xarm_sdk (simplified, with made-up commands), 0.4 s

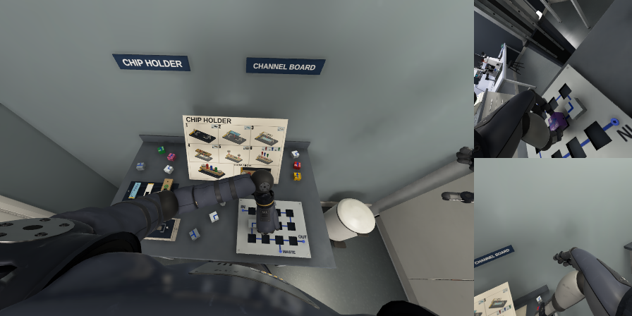R 378 -392 411, 51 72 -47, 86 -47 22, 96, tips 15 -12 123, 21 106 124, 4 106 125, -13 107 122, -28 104 102. L 298 -60 37, 17 -25 -95, 98 13 14, 14, tips 15 -26 124, 15 -65 125, 7 -45 63, -10 -42 56, -22 -42 51. Base. Head 12 54. Camera 121 15 698, 57 12 -81, 21 -98 0
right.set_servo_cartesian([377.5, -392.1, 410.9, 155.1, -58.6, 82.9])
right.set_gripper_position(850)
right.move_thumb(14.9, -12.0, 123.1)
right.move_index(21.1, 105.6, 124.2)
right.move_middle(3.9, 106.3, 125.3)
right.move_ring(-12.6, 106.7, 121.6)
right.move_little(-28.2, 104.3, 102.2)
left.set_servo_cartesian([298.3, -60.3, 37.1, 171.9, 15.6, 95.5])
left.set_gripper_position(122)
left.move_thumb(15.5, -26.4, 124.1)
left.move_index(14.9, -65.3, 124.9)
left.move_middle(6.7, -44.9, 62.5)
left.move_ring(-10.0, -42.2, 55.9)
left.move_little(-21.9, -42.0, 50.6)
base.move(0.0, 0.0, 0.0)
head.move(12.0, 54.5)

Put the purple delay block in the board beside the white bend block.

right.set_servo_cartesian([377.4, -392.2, 410.9, 155.1, -58.6, 82.9])
left.set_servo_cartesian([299.5, -60.2, 32.0, 175.4, 19.0, 96.5])
left.set_gripper_position(0)
left.move_thumb(17.0, -46.9, 117.9)
left.move_index(18.5, -45.7, 118.2)
left.move_middle(6.7, -45.0, 62.5)
left.move_ring(-10.1, -42.4, 55.8)
left.move_little(-21.3, -41.5, 50.9)
head.move(12.0, 54.4)
